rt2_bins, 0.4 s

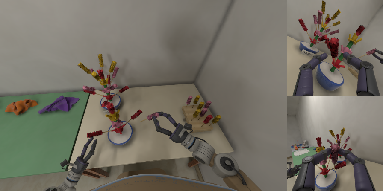R 347 -96 314, 70 70 15, 72 -68 -17, 14, tips 0 -16 145, 0 14 145. L 323 245 153, 86 -45 26, -51 -62 60, 41, tips 0 29 146, 0 -28 146. Base. Head -6 49. Camera 90 -8 764, 66 -7 -75, -10 -99 0

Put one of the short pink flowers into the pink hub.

0 126 171 135 137 107 163 255 128 128 128 128 128 128 129 128 128 128 128 128 172 128 128 128 128 128 128 128 128 128 128 128
